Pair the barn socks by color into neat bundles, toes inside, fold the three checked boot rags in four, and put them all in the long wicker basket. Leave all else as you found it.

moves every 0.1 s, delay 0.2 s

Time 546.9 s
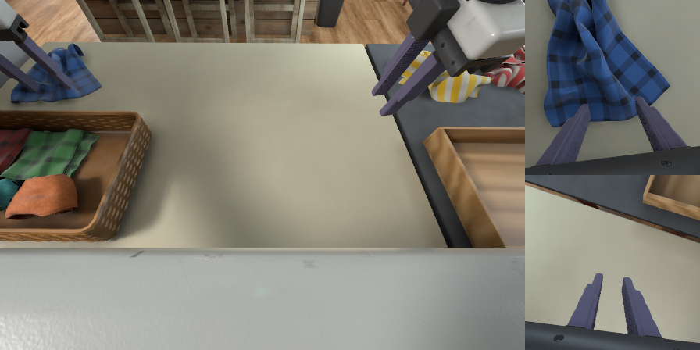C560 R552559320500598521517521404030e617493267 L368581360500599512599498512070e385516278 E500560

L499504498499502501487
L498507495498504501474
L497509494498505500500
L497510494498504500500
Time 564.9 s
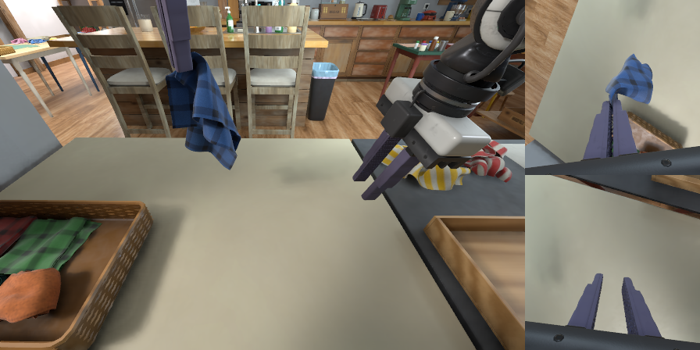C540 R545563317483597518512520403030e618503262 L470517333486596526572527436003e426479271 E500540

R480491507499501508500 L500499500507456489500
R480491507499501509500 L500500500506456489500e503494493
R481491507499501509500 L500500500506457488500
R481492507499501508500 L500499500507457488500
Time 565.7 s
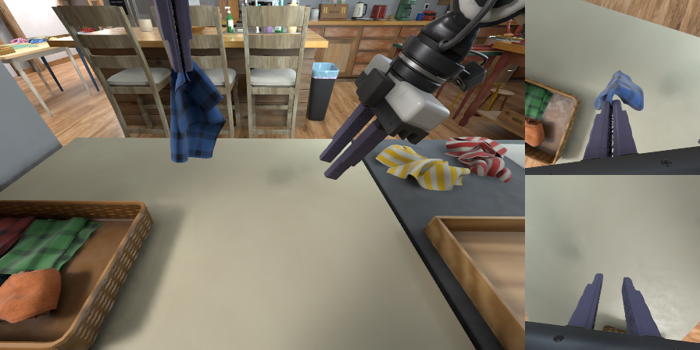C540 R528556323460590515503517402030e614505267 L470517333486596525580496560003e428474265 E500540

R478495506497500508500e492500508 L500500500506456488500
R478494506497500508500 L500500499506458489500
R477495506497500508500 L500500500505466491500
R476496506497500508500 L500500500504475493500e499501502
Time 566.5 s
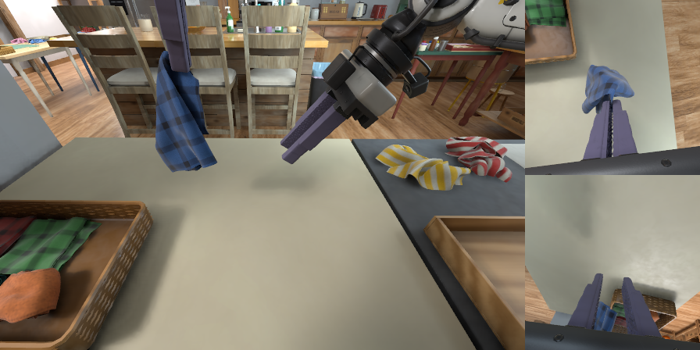C540 R509551328440579506500508400030e607508276 L470517333486596526500474597003e430472263 E500540

R482496505497500508500 L500508500
R484497504496500508504 L500510500
R486497504497500508500 L500508500
R490498502497500507500 L500506500
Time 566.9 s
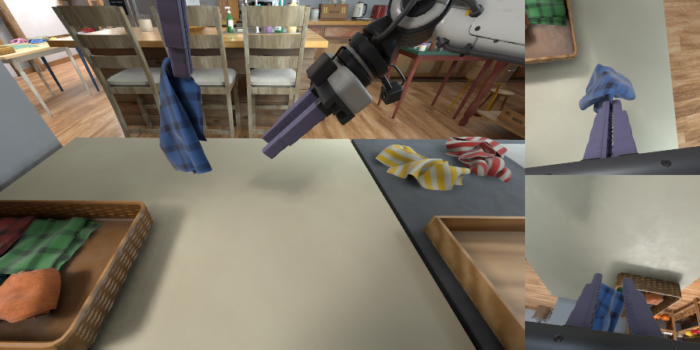C540 R500550330431572502500503400034e603511280 L470520333486596525500474597003e429472263 E500540

R495499501498500505500 L500503500
hold
hold
hold
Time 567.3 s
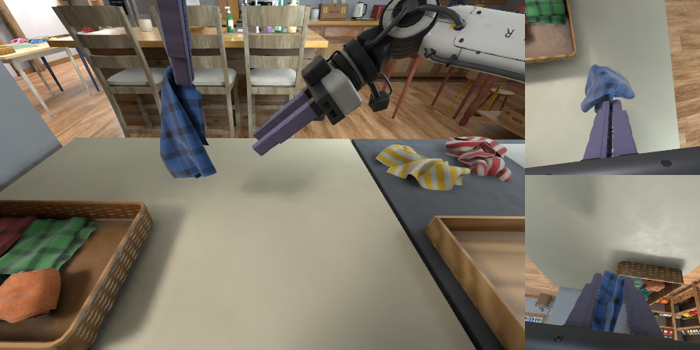C540 R498549331426567500500500400034e603514281 L470521333486596525500474597003e428473263 E500540

hold
hold
R500500500
hold
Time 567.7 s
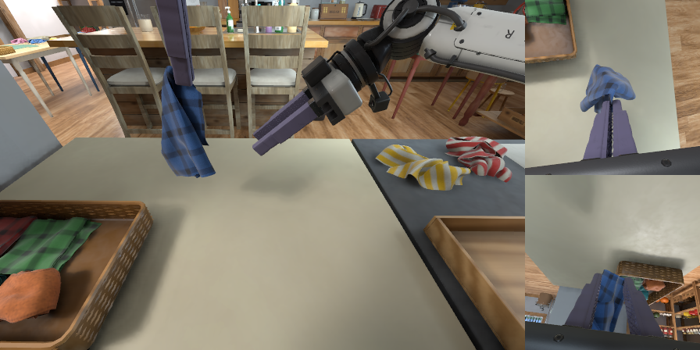C540 R498549331426567500500500400034e603514281 L470521333486596525500475597003e428473263 E500540

hold
hold
hold
hold
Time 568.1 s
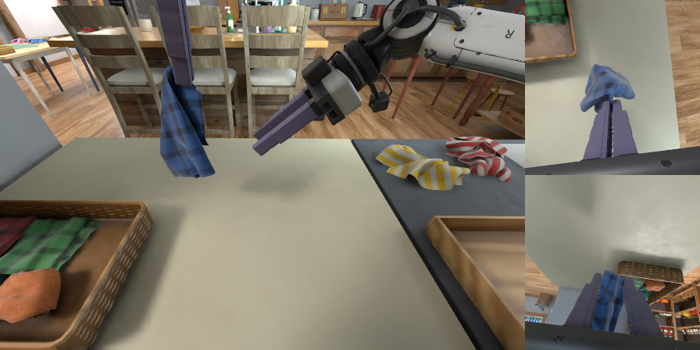C540 R498549331426567500500500400034e603514281 L470521333486596525500475597003e428473263 E500540

hold
hold
hold
hold
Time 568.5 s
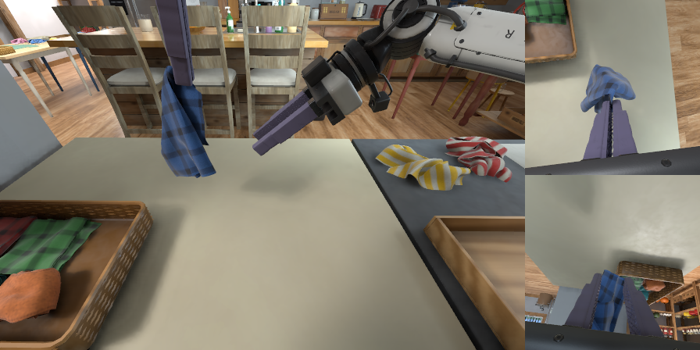C540 R498549331426567500500500400034e603514281 L470521333486596525501475597003e428473263 E500540

hold
hold
hold
hold
hold
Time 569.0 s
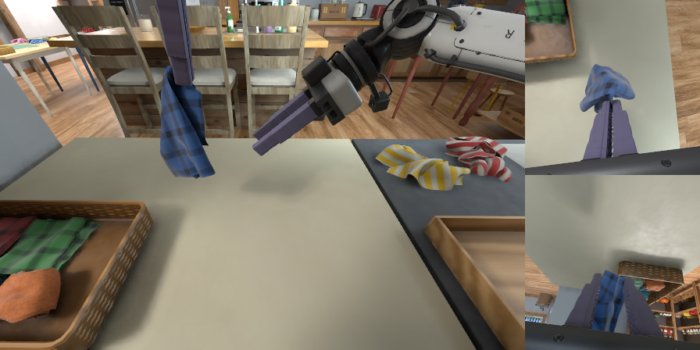C540 R498549331426567500500500400034e603514281 L470521333486596525501474597003e428473263 E500540

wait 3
R495499500
R490498500500500500497
R485497499
R482497499
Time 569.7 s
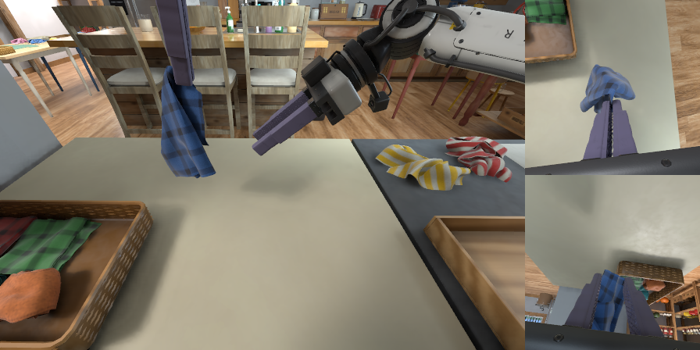C540 R496549331426567500500500400034e602514282 L470521333486596525501475597003e428473263 E500540

R479496499e486491505
R478496499
R479496499
R481497499500500500497
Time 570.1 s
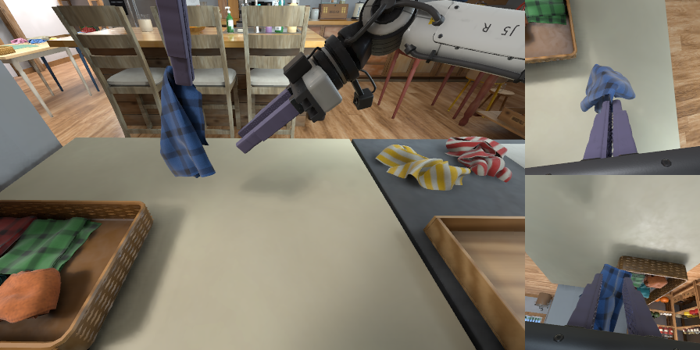C540 R488548331426567500500500400031e596511285 L470521333486596525501475597003e428473263 E500540

R484497500
R487497499
hold
hold
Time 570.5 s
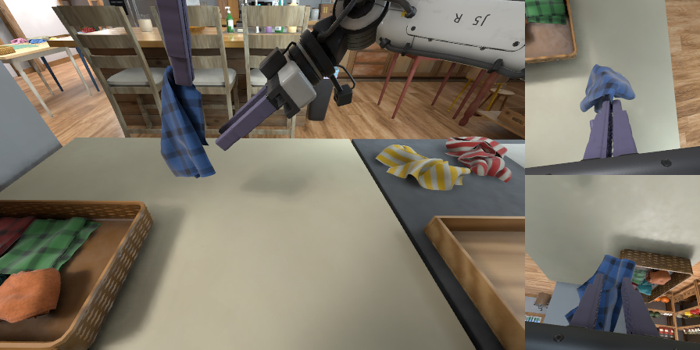C540 R480546330426567500500500400028e590509287 L470521333486596525501475597003e428473263 E500540

hold
R500500500
R499500500
R495500501
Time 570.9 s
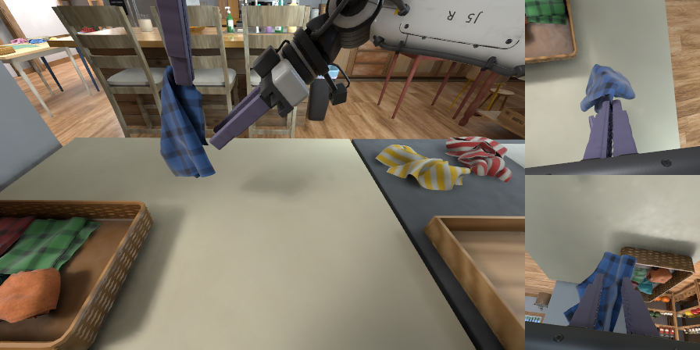C540 R479546330426567500500500400028e590509287 L470521333486596525501475597003e428473263 E500540

R491500502
R488500502
R487500502500500500496
R488501502
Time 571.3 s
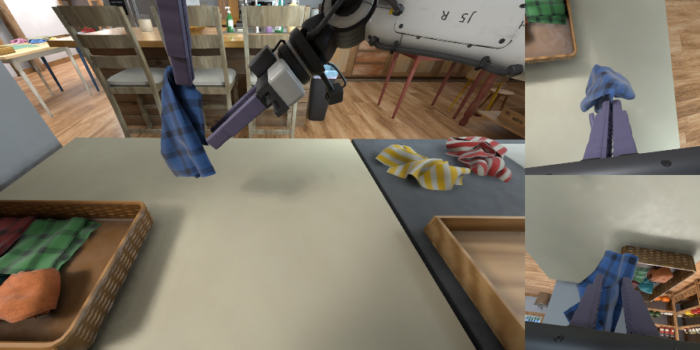C540 R477546331426567500500500400028e587509288 L470521333486596525500475597003e428473263 E500540

R490501501500501500490
R494501499
R498500498500500500495
R500500497
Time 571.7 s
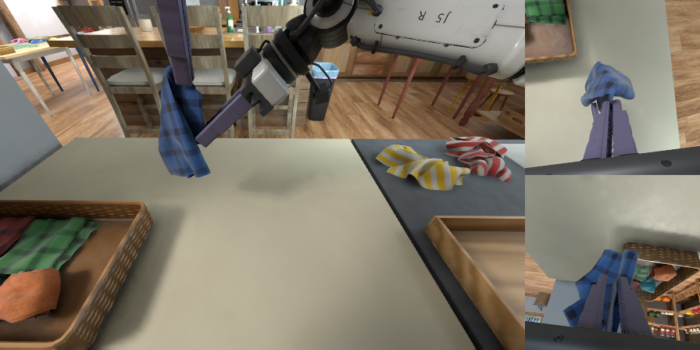C540 R472546331426567500499500400018e584509289 L470521333486596525500475597003e428473263 E500540

R500500497
hold
hold
hold
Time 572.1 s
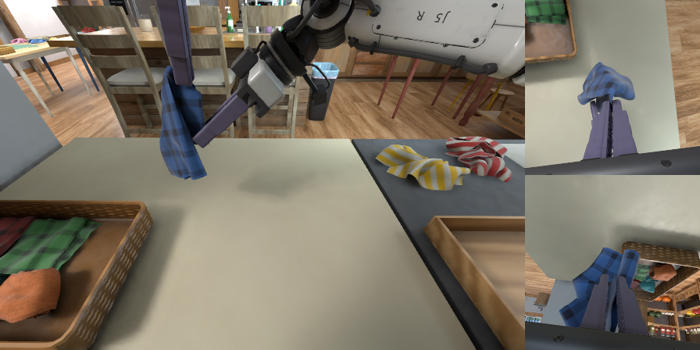C540 R471546330426567500500500400013e584509289 L470521333486596525501474597003e428473263 E500540

hold
hold
hold
hold
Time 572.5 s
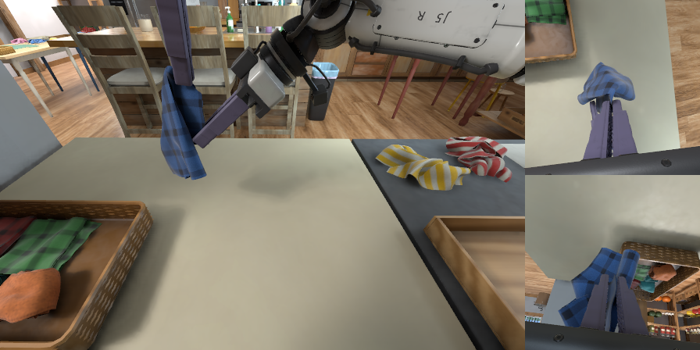C540 R472546330426567500500500400013e584509289 L470521333486596525501475597003e428473263 E500540

hold
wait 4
R499500499500500500495
R499500498500500500487
R500500498
